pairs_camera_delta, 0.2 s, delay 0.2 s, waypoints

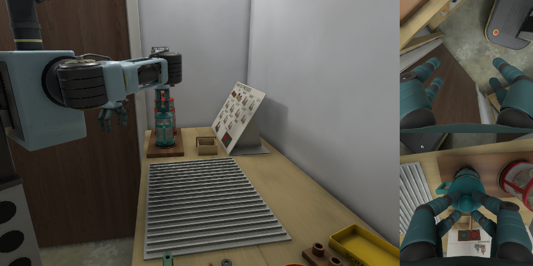R -160 -111 1106, 1 95 31, -7 -31 95, 16, tips 18 -16 131, 19 16 131, -19 16 131, -19 -16 131. L -382 -34 1128, 1 95 32, -43 29 -86, 80, tips 19 48 131, 19 -48 131, -19 -48 131, -19 48 131. Base. Camera 1201, -1 -95 -32

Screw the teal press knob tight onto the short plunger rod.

R: position x=+0 y=+0 z=+0 rotation rx=-0.1 ry=-1.8 rz=-0.6 grip=-7 thumb thumb_x=+0 thumb_y=+5 thumb_z=+0 index index_x=+0 index_y=-5 index_z=+0 middle middle_x=+0 middle_y=-4 middle_z=+0 ring ring_x=+0 ring_y=+5 ring_z=+0 | L: position x=+0 y=+0 z=+0 rotation rx=+0.1 ry=+0.0 rz=+0.1 grip=+1 thumb thumb_x=+0 thumb_y=+0 thumb_z=+0 index index_x=+0 index_y=+0 index_z=+0 middle middle_x=+0 middle_y=+0 middle_z=+0 ring ring_x=+0 ring_y=+0 ring_z=+0 | base forward=+0 left=+0 turn_left=+0.0
